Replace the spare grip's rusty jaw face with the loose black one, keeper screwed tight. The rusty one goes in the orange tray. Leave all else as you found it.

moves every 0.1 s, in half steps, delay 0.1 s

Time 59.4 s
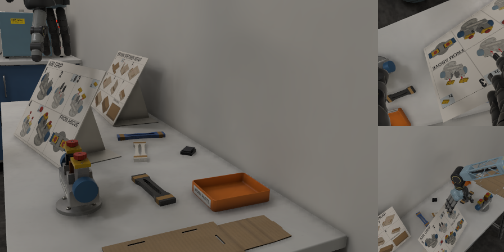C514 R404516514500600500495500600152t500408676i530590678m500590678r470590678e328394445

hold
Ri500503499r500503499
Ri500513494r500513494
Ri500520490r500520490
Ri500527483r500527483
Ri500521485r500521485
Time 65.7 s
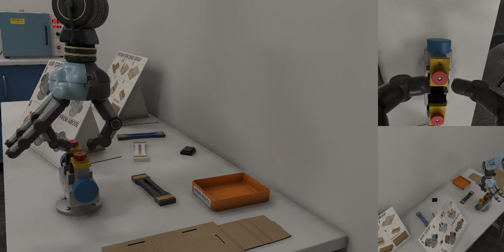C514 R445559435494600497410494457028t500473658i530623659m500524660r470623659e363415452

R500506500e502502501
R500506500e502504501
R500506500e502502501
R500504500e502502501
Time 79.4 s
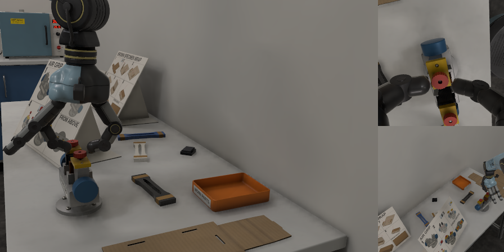C514 R445560435494600500400494494029t500473658i530623658m500525660r470623658e364418457

R500502500500512500500
R501500498
hold
Rt500502500i500501499m500498500r500501499
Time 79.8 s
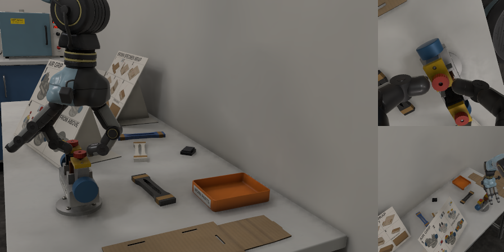C514 R446561435494600501400494504029t500473658i530623658m500525660r470623658e364418458

Rt500505500m500495500
R500500500e499504513
Rt500504500i500502498m500495500r500502498
Rt500503500m500495500
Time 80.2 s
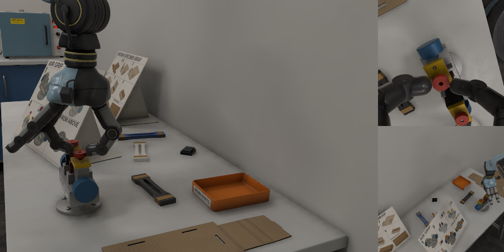C514 R446561435494600501400494504021t500477658i530622659m500521660r470623659e364419460

Rt500503500m500500501
Rt500500499i500502498m500496498r500502498
Rt500501498i500500499m500495497r500500499
R500502500500496500500t500502498i500499500m500493497r500499500
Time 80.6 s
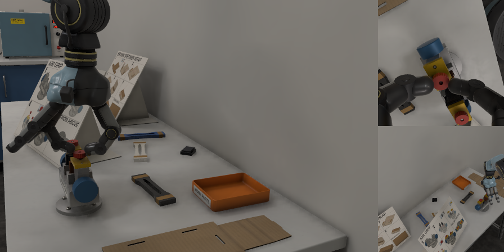C514 R445561435494600501400494504018t500478658i530621660m500520660r470622660e364419460

R500500500500478500500m500494498e499500506
R500500500500456500500i500502498r500502498
R500500500500428500500
R501500498500406500500t500503498i500503497m500493497r500503497
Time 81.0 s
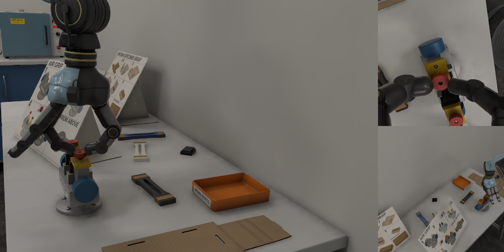C514 R445561435494600499402494481018t500477657i530616665m500519660r470616665e364418458

R501500498501398498500t500504498i500503498r500503498
R501500498501398498500t500505498m500492496r500503498
R501500498500398500500
R501500498500400500500t500506498i500501499m500490496r500501499
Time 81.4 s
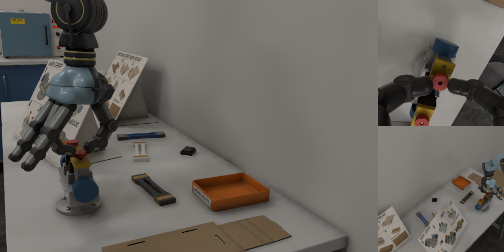C514 R446561435497600495442494418018t500477658i530616664m500519660r470617664e362415451

R501500498500402500500m500490495
R502500497502402501500t500507497m500489495r500499501
R502502497502402501500i500501499m500488494r500497502
R500502496500404500500
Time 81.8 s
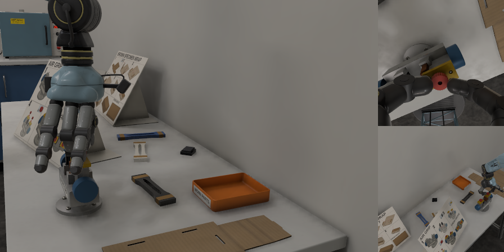C514 R446561435500600494513494401018t500477658i530614666m500518660r470617664e361413442

R500502496500406500500t500509496i500501499m500487494e496492447
R502502497500406500500m500487493r500496503
R500502496502406501500t500510495m500486492r500494504
R500502496502408501500i500502498m500486492
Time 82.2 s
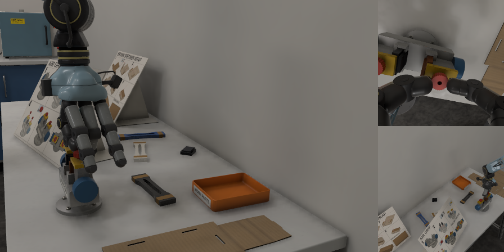C514 R446560435505600495575493435018t500476658i530610669m500518660r470612667e360411432

R500502496502408501500
R500502496503406499500t500512494i500503498m500484491r500496502
R500502496503406499500
R500500496500406500500i500503498m500483490r500495502
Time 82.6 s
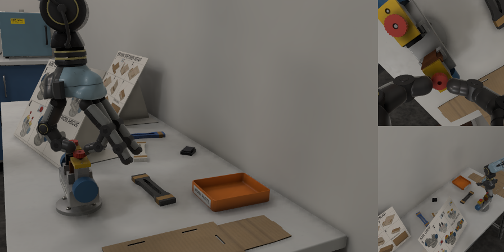C514 R446560436506600500600494499018t500477658i530609670m500518660r470606671e360412420

R502500497500406500500t500513494m500482490r500495503
R503502495502406501500t500513493i500499501m500481489r500495503
R501502494502408501500e506520432
R503500495502408501500t500514492i500498501m500480488r500496502
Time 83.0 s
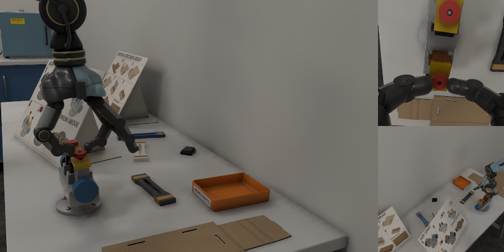C514 R446560436505600504576494565018t500477658i530610669m500518660r470600674e360414408

R503500495502406501500
R503500495500424500500m500479488r500497501
R503498495500462500500
R503496495t500514492i500504498m500479487r500498501
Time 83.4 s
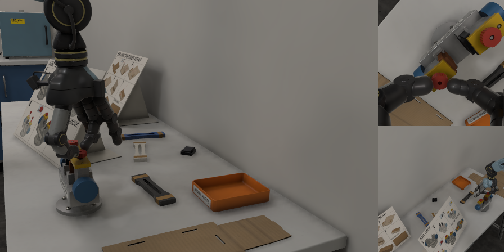C514 R445560436502600506525494597017t500477658i530604673m500518661r470597675e361418399

R505492496
R505488496500502500500
R502486497
R499486497i500498501r500499500
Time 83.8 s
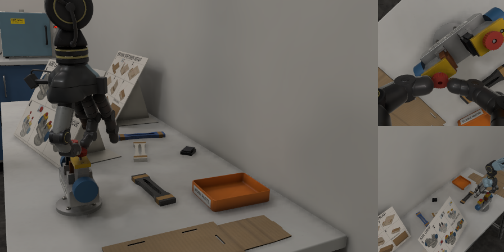C514 R446559436502600506524494597017t500478658i530608670m500518661r470595676e360417399

hold
Rt500515492i500497502m500478487
Ri500497502
hold
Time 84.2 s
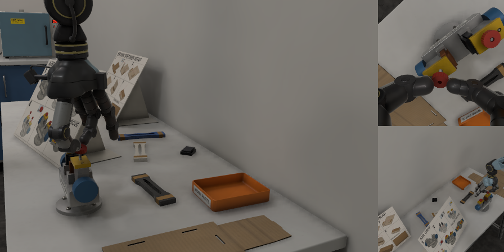C514 R446557435502600506524494597016t500478658i530605672m500518660r470594676e360416399

R500494500500502500500t500513493i500499500m500480489
R499484502500504500500t500512494i500501499m500482490
R502480513500516500500t500511494i500500499m500483491
R508486534500536500500t500510494i500497501m500484491
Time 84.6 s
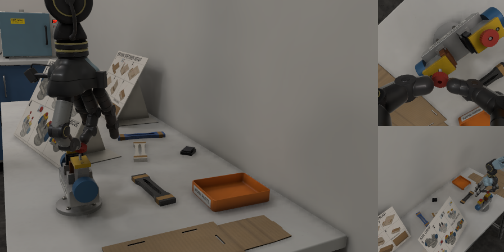C514 R446555436502600506527494596016t500478659i530603673m500518661r470594676e359415401

R516494557500554500500i500496502m500485492
R519498575500568500500t500509495i500494503
R520498583500574500500m500486493
R520502583500576500500
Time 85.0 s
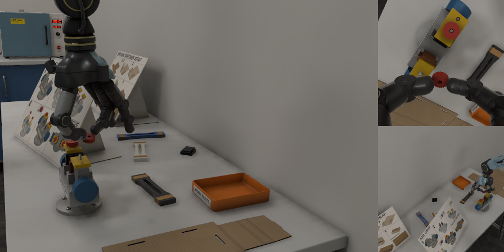C514 R449554448504600505565494576016t500478659i530598675m500518661r470594676e362414415

R518506577501576498500i500497501m500487493
R519510573499576497500
R515518566499576497500
R513528558498576499500e520516571
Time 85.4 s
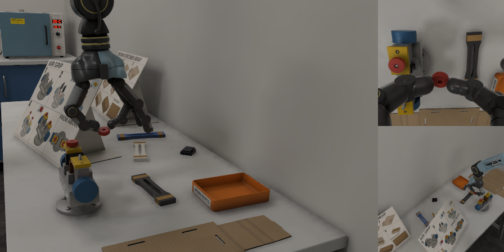C514 R454555465506600502596493528016t500478659i530594676m500518661r470594676e365415433

R512538548500578500500
R509554537501580498500
R507568529499584497500
R504580518499586497500
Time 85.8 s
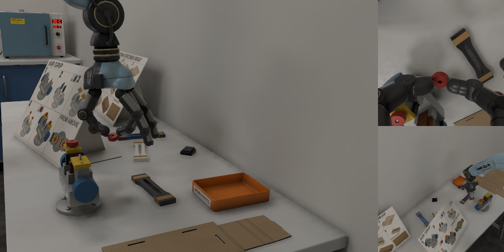C514 R456565474506600498595494469016t500478659i530594676m500518661r470594676e371422448

R502592508498588499500
R502594501498584499500
R500582500499572497500
R498562499499550497500
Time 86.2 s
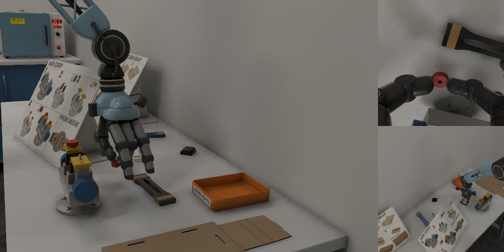C514 R457585476503600494558493419016t500478659i530594676m500518661r470594676e377433462

R498540499498524499500
R500522500
R500508500
hold
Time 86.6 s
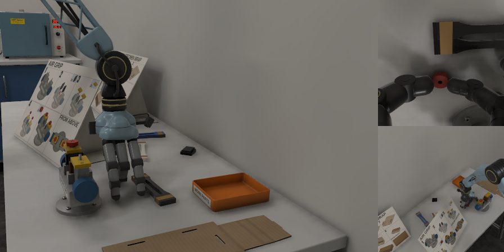C514 R456592476503600493543492410017t500478658i530594676m500518661r470594676e379437465

hold
Rt500504498m500492496
Rt500501500m500499500
Rt500499500m500501500
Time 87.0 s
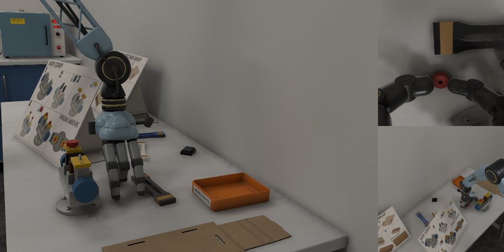C514 R456592476503600493543492410017t500478658i530594676m500519661r470594676e379437465

hold
Rt500498500m500501500
Rt500497500i500504498m500503500r500504498
Rt500494500i500510495m500506500r500510495
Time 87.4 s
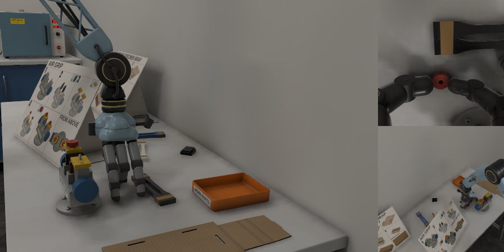C514 R456592476503600493544492410019t500477658i530594676m500520661r470594676e379437465

Rt500492500i500517491m500508500r500516491
Rt500493500i500516490m500508499r500516490
Ri500516489r500515490
Ri500513490r500511492
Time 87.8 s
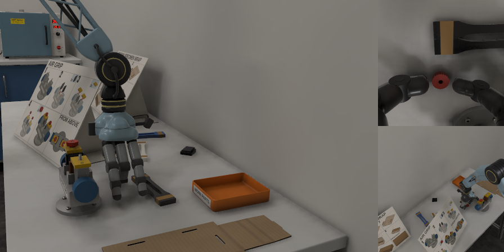C514 R456592476503600493544492410035t500470658i530612667m500528660r470611667e379437465

Ri500509493m500501500r500508494
Ri500506495r500506496
Rr500504497
Rr500503498
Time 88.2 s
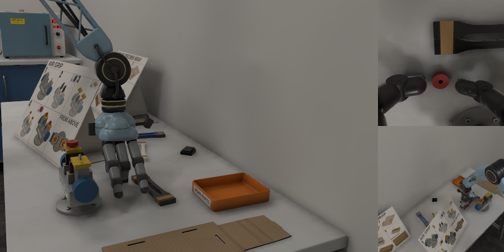C514 R456592476503600493544492410038t500468658i530623658m500530660r470623658e379437465

hold
R500490500r500504497
R500474500r500502498
R500450500
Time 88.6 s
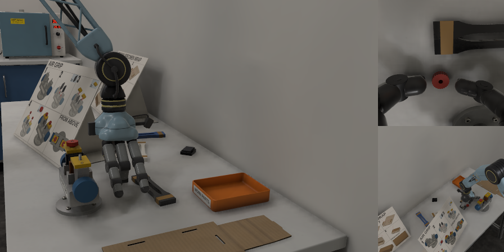C514 R456591476503600493544492410038t500468658i530624657m500530660r470624658e378436465

R500422500
R499398497500502500500
R498382495500506500500e451440477
R495386484500518500500
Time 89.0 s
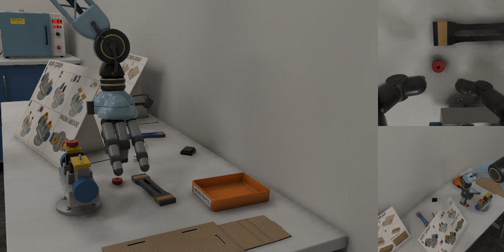C514 R456573475504600493543492410038t500468658i530624657m500530660r470624657e369424461

R491402463500540500500
R485430441499566502500
R479460419501588503500
R477482407501602503500
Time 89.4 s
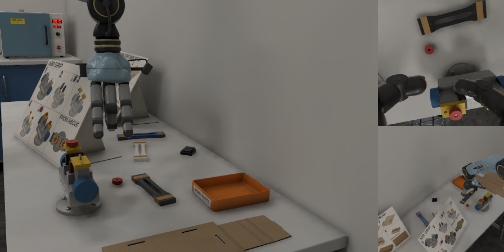C514 R454554466501600492507492401038t500468658i530624657m500530660r470624657e361416459

R477494402499606502500
R476500404499604502500
R476506408500600500500
R479510419500586500500
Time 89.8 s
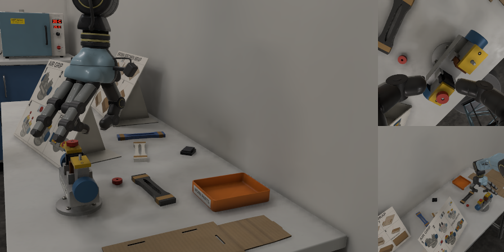C514 R449553445495600495435493425038t500468658i530624657m500530660r470624657e360415458

R486518444499560502500
R491528467499534502500
R496538486497514501500
R498540495
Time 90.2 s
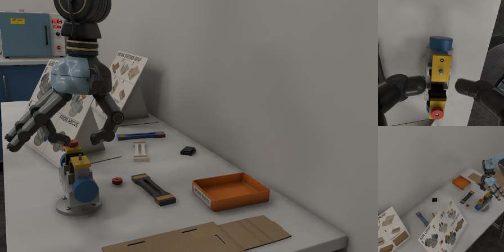C514 R446558435494600498410493456038t500468658i530624657m500530660r470624657e363417458

R502536501
R500526500
R498512499
R500502500501500498500
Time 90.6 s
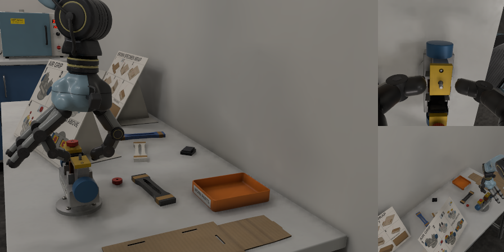C514 R446565435493600496410492457038t500468658i530624657m500530660r470624657e366420459

hold
hold
Rt500504500m500497500
Rt500505500m500495500
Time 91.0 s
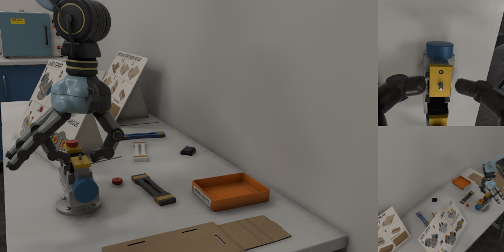C514 R446565435494600497410493457038t500468658i530624657m500530660r470624657e366420458

Rt500505500m500495500
Rm500495500
Rt500503500m500495500
Rm500495500
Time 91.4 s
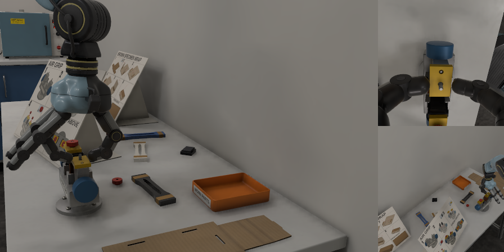C514 R446565435494600497410493457027t500473658i530624657m500524660r470624657e366420458

Rt500503500m500495500
Rt500500499m500498499
Rt500502498i500497503m500495497r500496503
Rt500504497i500493506m500491495r500493506
Rt500505497i500493506r500492506
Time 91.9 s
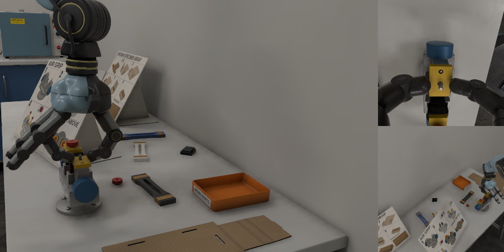C514 R446565435494600497410493457024t500474658i530623658m500521660r470622659e366420458

Rt500506497i500492506m500489495r500492506
Rt500506498i500492506r500492506
Ri500492506r500492505
Ri500492505r500492505
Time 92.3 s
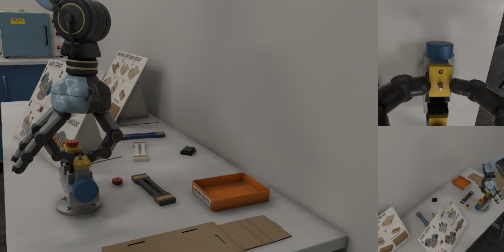C514 R446565435494600497410493457024t500474658i530613666m500521660r470612667e366420458

Ri500492505r500492505
Ri500492505r500492505
Ri500492505r500492505
R500498500i500494503r500492504
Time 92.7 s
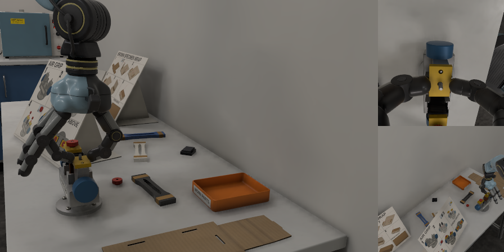C514 R446565435494600497410493457024t500474658i530603672m500521660r470602673e366420458

R500496500
R500494500
R501488498i500497501r500498501
R501478498
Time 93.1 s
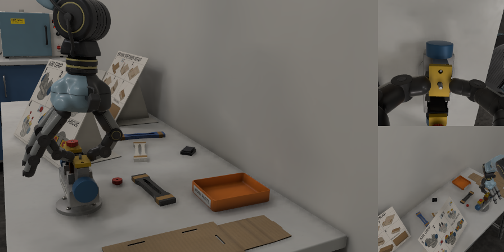C514 R446564435494600497410493457024t500474658i530598675m500521660r470596676e365419458

R500470500e487486490
R500466500
R499464502499498502500
R497464510499494502500
